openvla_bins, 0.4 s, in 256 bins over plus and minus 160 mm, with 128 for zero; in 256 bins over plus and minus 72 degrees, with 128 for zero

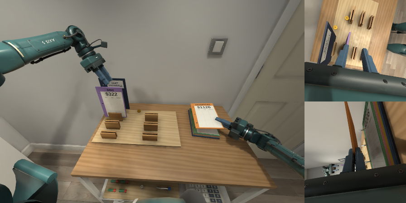R 369 105 647, -67 -37 65, 12 80 59, 4. L -214 -102 554, 47 75 46, -3 54 -84, 32. Base. Head 17 37. Camera 1338, 0 -80 -60

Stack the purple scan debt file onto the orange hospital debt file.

128 130 131 128 128 129 1 108 130 146 134 129 131 75 128 128 128 128 128
